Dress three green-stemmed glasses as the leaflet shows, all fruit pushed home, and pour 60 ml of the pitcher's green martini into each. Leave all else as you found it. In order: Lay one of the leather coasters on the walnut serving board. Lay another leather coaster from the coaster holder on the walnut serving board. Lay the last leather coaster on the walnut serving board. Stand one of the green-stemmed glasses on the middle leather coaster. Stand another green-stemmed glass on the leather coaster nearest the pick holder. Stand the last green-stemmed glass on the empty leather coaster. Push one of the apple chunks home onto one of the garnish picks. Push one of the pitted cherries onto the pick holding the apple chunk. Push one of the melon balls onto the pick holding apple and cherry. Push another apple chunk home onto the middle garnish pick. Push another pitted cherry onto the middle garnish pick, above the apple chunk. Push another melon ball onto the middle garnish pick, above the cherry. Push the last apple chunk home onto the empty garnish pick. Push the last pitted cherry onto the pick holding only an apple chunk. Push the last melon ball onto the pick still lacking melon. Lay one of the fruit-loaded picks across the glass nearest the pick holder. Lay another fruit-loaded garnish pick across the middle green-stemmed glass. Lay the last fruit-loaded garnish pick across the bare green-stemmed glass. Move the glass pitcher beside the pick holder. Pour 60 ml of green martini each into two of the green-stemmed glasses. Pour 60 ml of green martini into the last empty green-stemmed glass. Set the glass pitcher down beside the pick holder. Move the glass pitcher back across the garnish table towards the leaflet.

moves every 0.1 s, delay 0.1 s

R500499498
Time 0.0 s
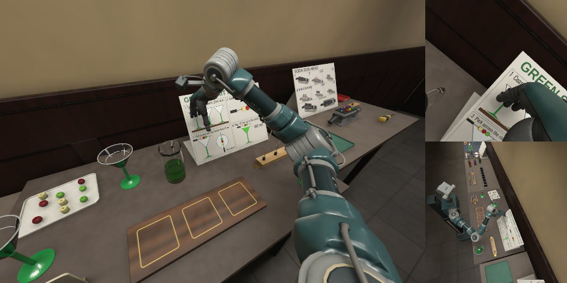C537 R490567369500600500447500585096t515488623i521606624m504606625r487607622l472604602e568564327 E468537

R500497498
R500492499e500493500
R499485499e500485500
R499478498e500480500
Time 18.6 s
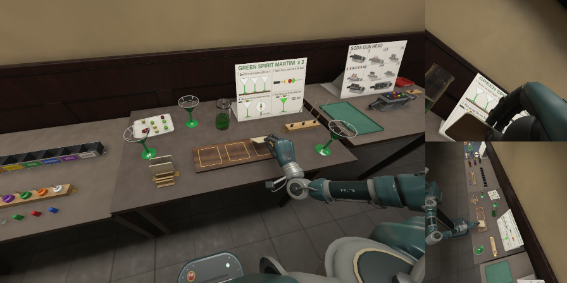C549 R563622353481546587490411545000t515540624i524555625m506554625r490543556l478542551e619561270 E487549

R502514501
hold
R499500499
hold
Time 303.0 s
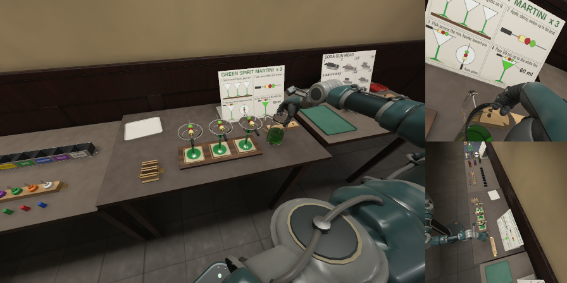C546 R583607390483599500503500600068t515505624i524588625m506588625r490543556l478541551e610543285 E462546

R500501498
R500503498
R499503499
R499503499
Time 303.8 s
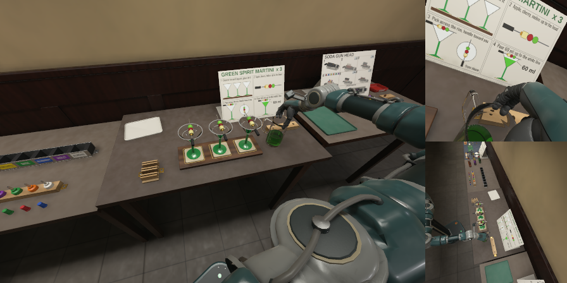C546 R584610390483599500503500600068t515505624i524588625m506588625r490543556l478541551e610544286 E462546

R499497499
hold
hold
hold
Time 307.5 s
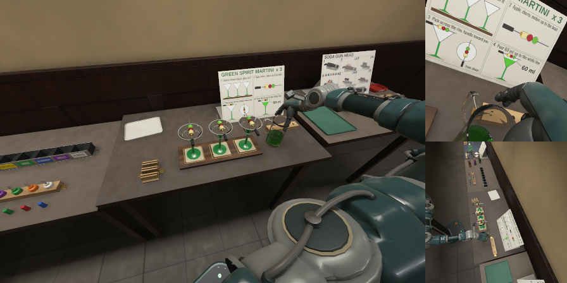C546 R584610390483599500503500600096t515488623i524605625m506606625r490540566l478539559e609540287 E462546

R507463496502502502500
R507464493503504505500
R507469491505507509500
R506478488506509512500
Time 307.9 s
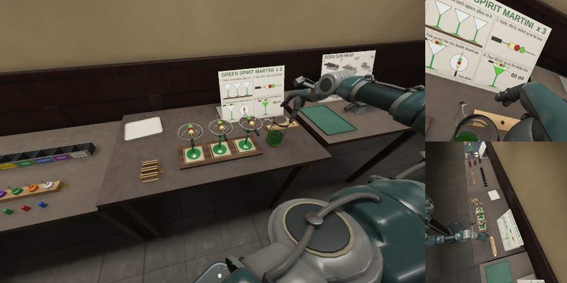C546 R586596389480598503506498600096t515488623i524605625m506606625r490540566l478539559e611538282 E462546

R507488486507511513500
R508496485508511513500
R508502484508511514500
R508507484508511514500
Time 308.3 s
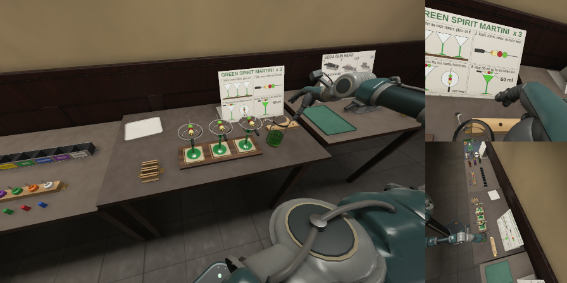C546 R589590385464592517522491597096t515488623i524605625m506606625r490540566l478539559e613536271 E462546

R508510484507511513500
R508513483507511513500
R508514483508511513500
R508516483508511514500
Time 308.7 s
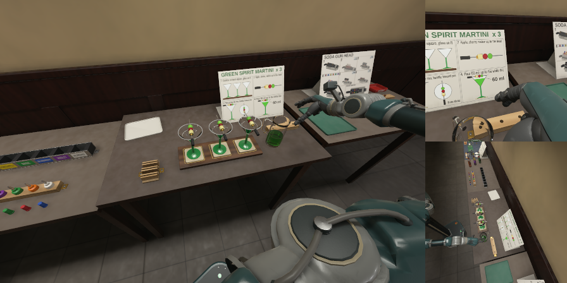C546 R592593379452581533539486591096t515488623i524605625m506606625r490540566l478539559e615536261 E462546

R507517483507511514500
R507518483507511513500
R507518483507511513500e499495497
R506518483508511513500e501504496
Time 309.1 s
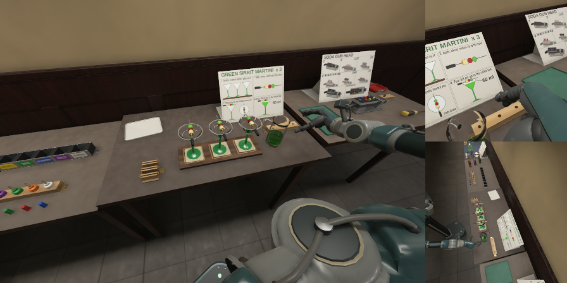C546 R596599373444566549555486582096t515488623i524605625m506606625r490540566l478539559e615535255 E462546

R506518483508511513500e503514493
R506518483508512513500e504522490
R506519483507511514500e504524489
R505519485507511513500
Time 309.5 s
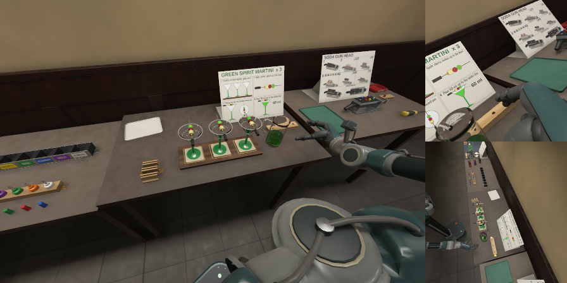C546 R600606367442549565570490570096t515488623i524605625m506606625r490540566l478539559e616538252 E462546

R505519486507510513500
R502519492506509511500
R498519499505508509500
R491518509504505506500
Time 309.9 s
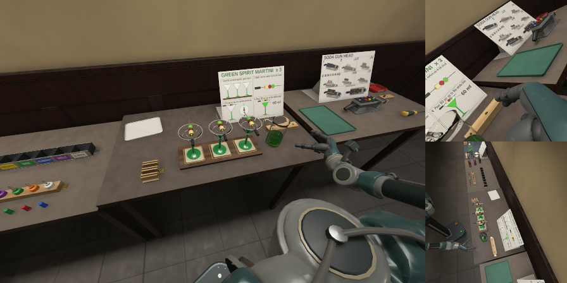C546 R602614362445531578581497558096t515488623i524605625m506606625r490540566l478539559e617548249 E462546

R487516518
R488510517
R492504509
hold
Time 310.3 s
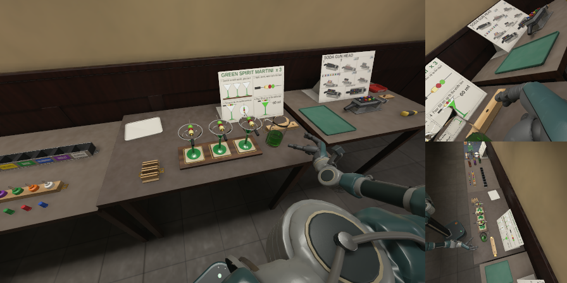C546 R599620367447525581584500555096t515488623i524605625m506606625r490540566l478539559e617555256 E462546

hold
hold
R499500500
hold
R499501501
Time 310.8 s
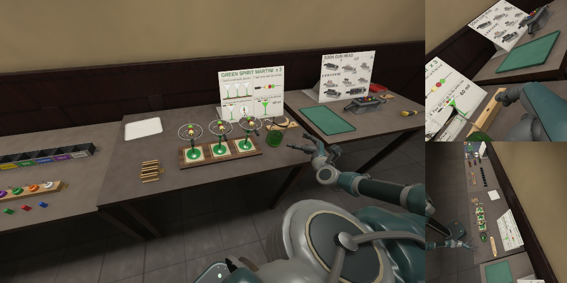C546 R598620368447526581584500555096t515488623i524605625m506606625r490540566l478539559e617555257 E462546

hold
hold
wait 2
Ri499501500r500500502
Ri498501500r500497513l501498506
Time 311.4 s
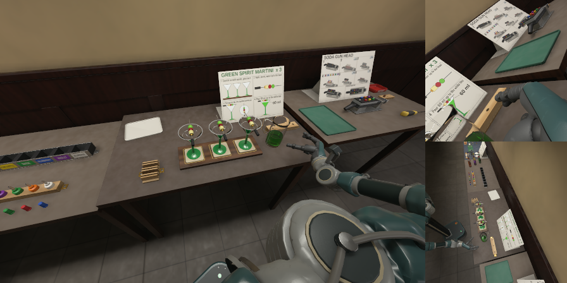C546 R598621368447526581584500555096t515488623i524605625m506606625r490540566l478539559e617556257 E462546

Rm499500500r498514542l501502529
Ri498500500m498500500r497549553l497527547
Rr497566539l492557538
Rr499552513l492556516
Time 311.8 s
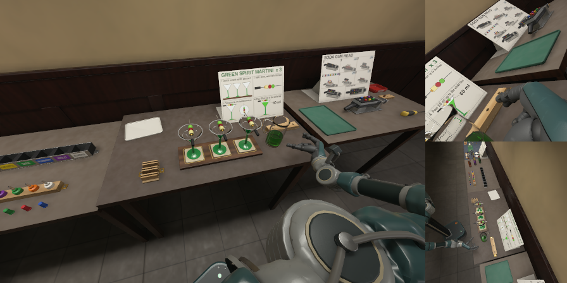C546 R598621368447526581584500555096t515488623i521605625m505606625r488567618l477551601e617556257 E462546

Rr501521499l496536497
Rr500508498l500516494
R497501502r500504499l501509495
R491505509
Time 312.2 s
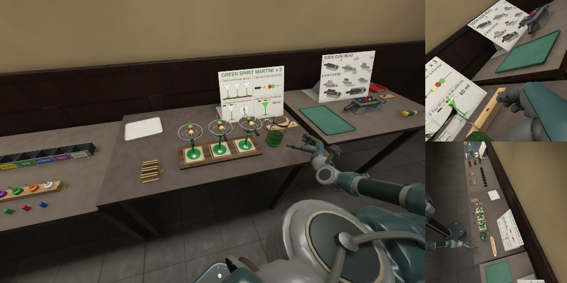C546 R598621368447526581584500555096t515488623i521605624m504606625r488605622l472600605e617556257 E462546

R484508518l500503498
R480510526
R479511529
R479511529
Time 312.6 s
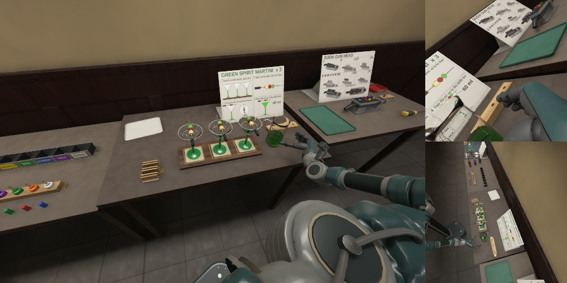C546 R593624376447526581584500555096t515488623i521605624m504606625r487607621l473602604e616558265 E462546

R480510528
R482508526
R485507522e488498536
R491504512e491497525
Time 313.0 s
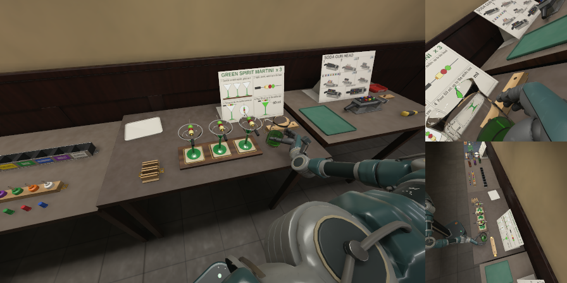C546 R585628387447525581584500555096t515488623i521605624m504606625r487607621l473601604e612561280 E462546

R496502503e496497511
R499499499
Rt500508502i500497501m500497500r500496500l499496502
Rt500510501i500495501m500495500r500495500l499495503
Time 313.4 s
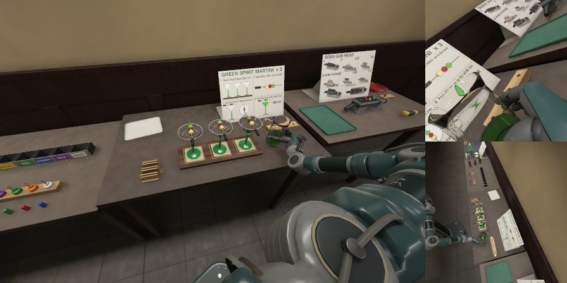C546 R584629389447526581584500555096t515488623i521605624m504606625r487606621l473601604e610559286 E462546

Rr500495500l500495503
Rt500505500i500495500m500495500r500495500l500495502
Rt500505500i500495500m500495500r500495500
Rt500506500i500495500m500495500r500495500l500495502
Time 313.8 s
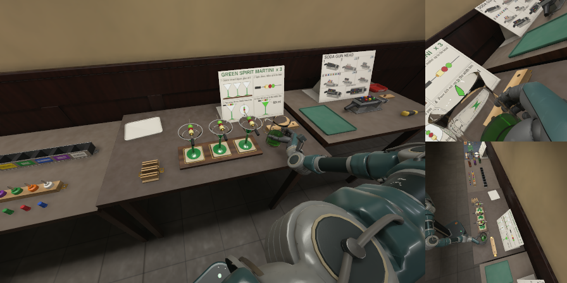C546 R584629389447526581584500555086t515498624i521598625m504600625r487599621l473592608e610559286 E462546

Rt500506500i500495500m500495500r500495500l500495501
Rt500506500i500496500m500495500r500495500l500496500
Rt500506500i500496500m500495500r500495500
Rt500505500i500495500m500495500r500495500l500502500
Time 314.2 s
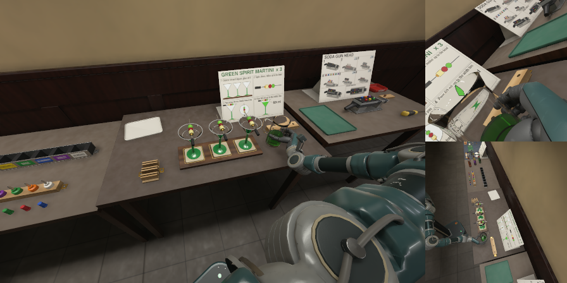C546 R584629389447526581584500555073t515505624i521592625m504593625r488593621l473586609e610559286 E462546

Rt499500500i501500500m500495500r500499500
Rt500509500i500496500m500498500r500498500l500502500
Rt501523499i500490501m500495500r500497500
Rt502536494i499482500m500492499r500495500
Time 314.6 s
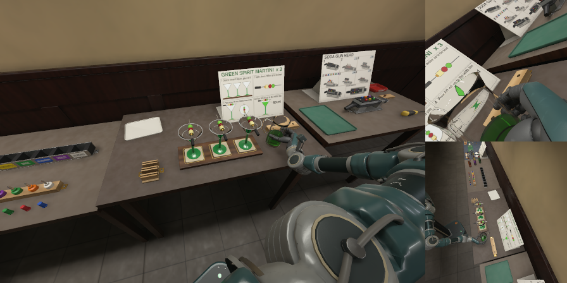C546 R584629389447526581584500555070t515506624i521591625m504592625r487592621l473589609e610559286 E462546

Rt502536494i499482500m500490499r500494500
Ri499480499m500489499
Rt502535493
hold
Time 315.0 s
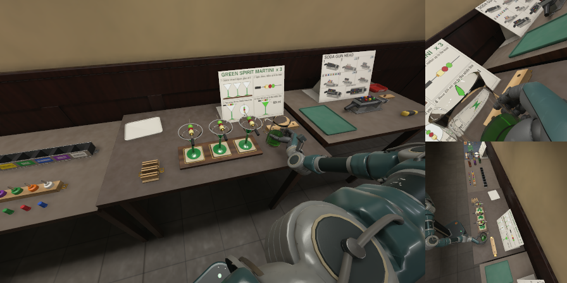C546 R584629389447526581584500555068t515508624i521590626m504592625r487592621l473588609e610559286 E462546

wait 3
R500499499
R500499498
hold
hold
R500488498e502496496
R500476498e505490489
R500465495498499501500e509486478
R500462490496497501500e511485469
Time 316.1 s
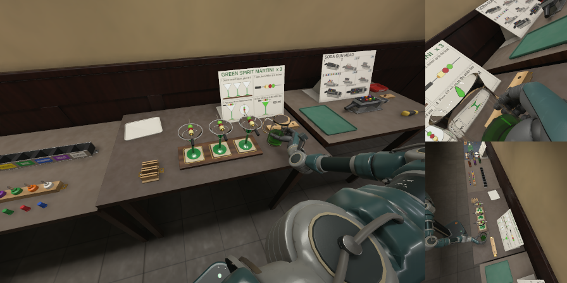C546 R584626388447526581584500555068t513508624i520590625m503592625r487592621l473588609e611557283 E462546

R503463482493494500500
R504465477490490500500t505535493
R504467472487488501500
R504466471486488501500
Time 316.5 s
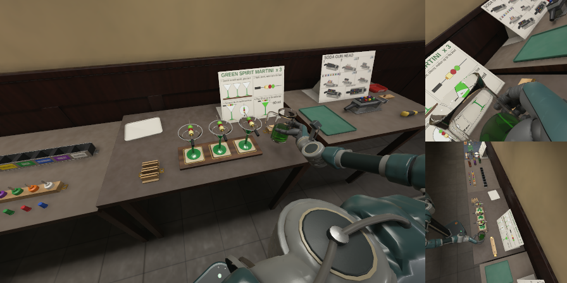C546 R585613382441534573579506561068t513508624i520590625m503592625r487592621l473588609e615549269 E462546

R503466471486487501500
R503466472486487501500
R503468473486487501500e495480472
R502470474486488500500e496489475
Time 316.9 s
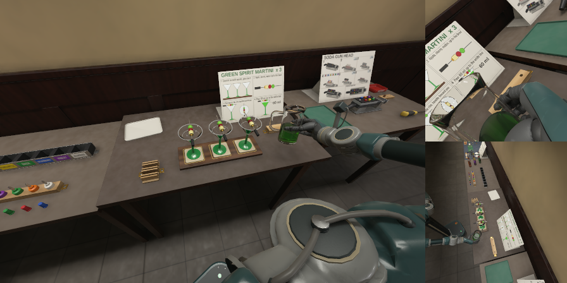C546 R586601370429547553567521571068t514509624i520590625m503592625r487592621l473588609e614532256 E462546

R500472476486488500500e497495482
R498475479485488501500
R494479483485487501500
R490482487486487501500e500499507
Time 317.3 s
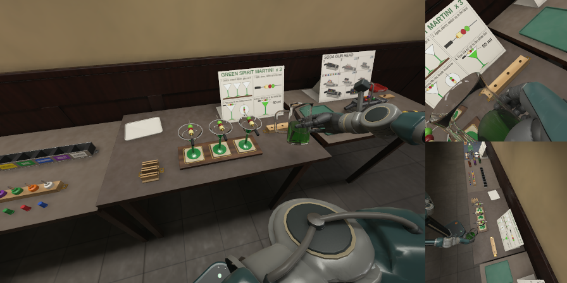C546 R585590359422555529554537576068t515509624i520591625m503592625r487592621l473588609e612526248 E462546

R485487490486488501500e502504513
R481492494485488501500
R474499501485487501500
R468505507485487501500
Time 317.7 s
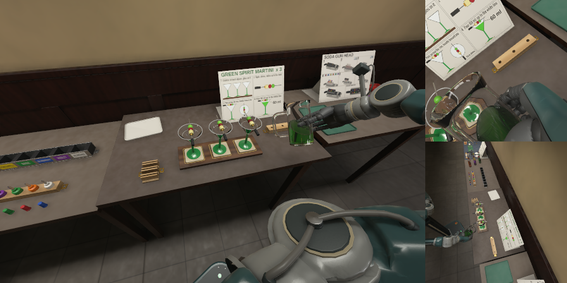C546 R580585354418558503540553575068t515509624i520591625m504592625r487592621l473588609e612525252 E462546

R463510511485488501500
R462512512486488501500
R468512510486490500500
R476511507487493498500
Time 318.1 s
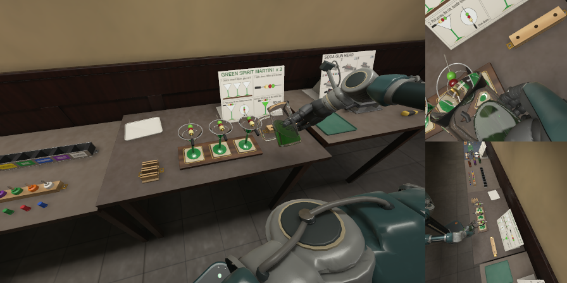C546 R567588356420555476527569568068t515509624i520591625m504592625r487592621l473588609e611525269 E462546

R487509503488497497500
R495507500490499496500t502538492i500477499m501485499
R500503499
R500500499498500499500
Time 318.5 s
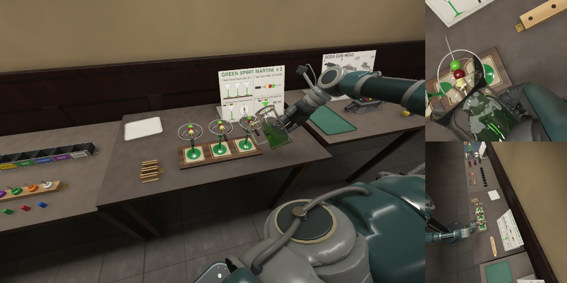C546 R560593357423552462526579556067t516509624i520591625m504592625r487592621l473588609e608527281 E462546

hold
hold
hold
hold
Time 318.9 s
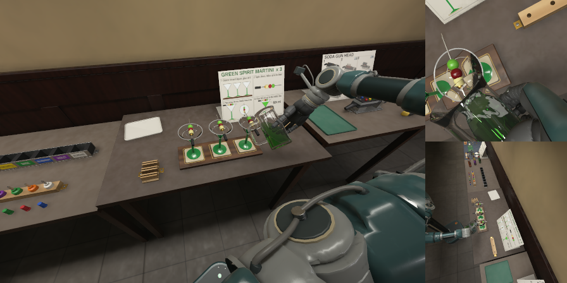C546 R560593358424552461526579555067t515509624i521591625m504592626r487592621l473588609e608528282 E462546

hold
R500498498
hold
hold
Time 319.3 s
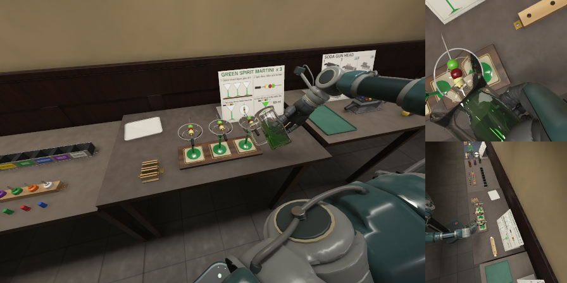C546 R560593358424552461526579555067t515509624i521591625m504592626r487592621l473588609e608528282 E462546

hold
hold
hold
hold
